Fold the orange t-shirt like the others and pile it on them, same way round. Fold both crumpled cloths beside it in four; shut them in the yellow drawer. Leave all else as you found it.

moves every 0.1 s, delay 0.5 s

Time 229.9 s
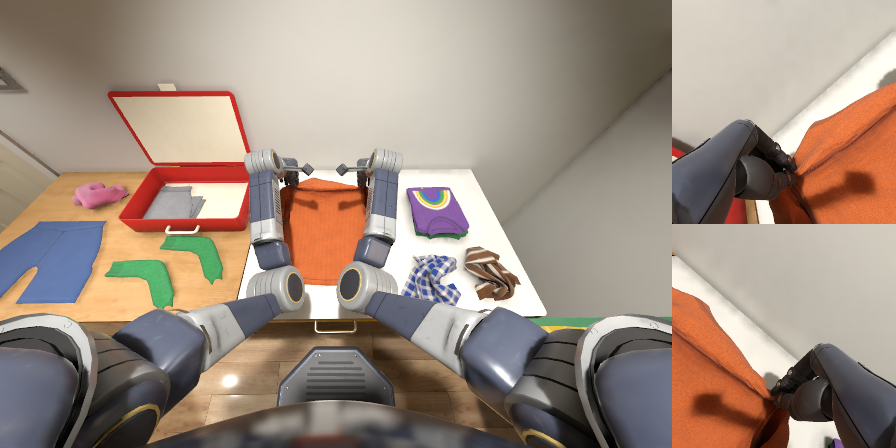C555 R520641391499600508489492599000t514545624i522551626m504552626r488547622l473549609e512607287 L461641392501600509489509401000t514460625i522449626m503449626r488453621l472451610e467615288 E500554

R500515507495501499500 L500514507496499500500
R500508504 L500508504
hold
hold
hold
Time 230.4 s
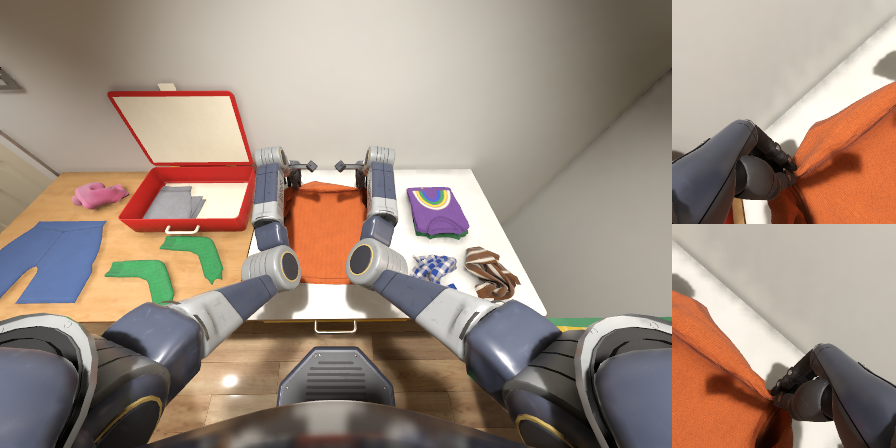C555 R520650398500600499491501600000t514545624i522551626m504552626r488547622l473549609e517601296 L461650398500600499491499400000t514459625i522449626m503449626r488453621l472451610e464608296 E500554

R500500498
hold
hold
hold
R500499498
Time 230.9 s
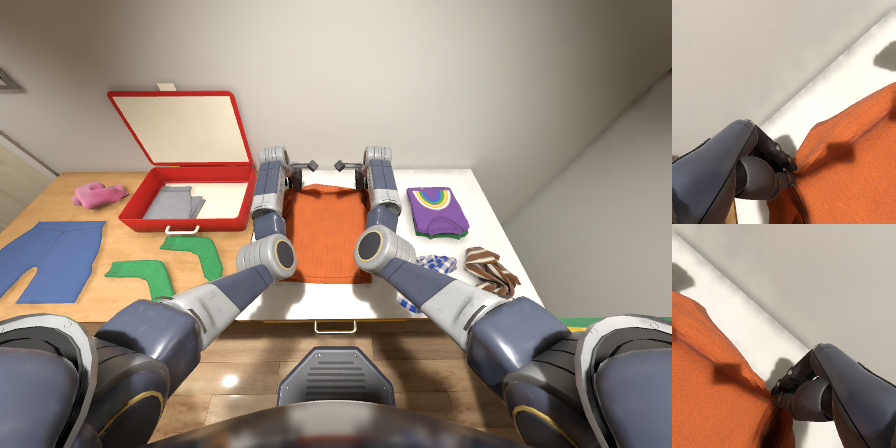C555 R520654401501600494492506599000t514545624i522551626m504552626r488547622l473549609e521598300 L461654401500600495491495400000t514459625i522449626m503449626r488453621l472451610e463605300 E500554

hold
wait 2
R501506498 L500506498
R501512498 L500512498
R500513498 L500513498
R500510497 L500510498
